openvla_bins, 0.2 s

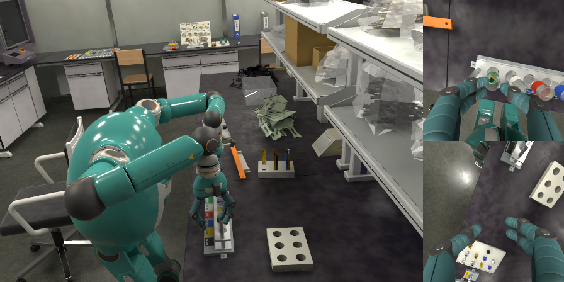R 6 212 983, 8 91 41, 88 -26 39, 42, tips 0 -30 146, 12 29 146, -12 29 147. L 28 127 1528, 10 90 43, 15 41 -90, 20, tips 0 20 146, 12 -16 145, -12 -18 146. Base. Camera 1702, -8 -91 -42

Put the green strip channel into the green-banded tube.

128 128 128 128 128 128 85 128 128 128 128 128 128 128 128 128 128 123 126 128 128 128 52 128 128 128 128 126 129 128 128 128 128 128 128
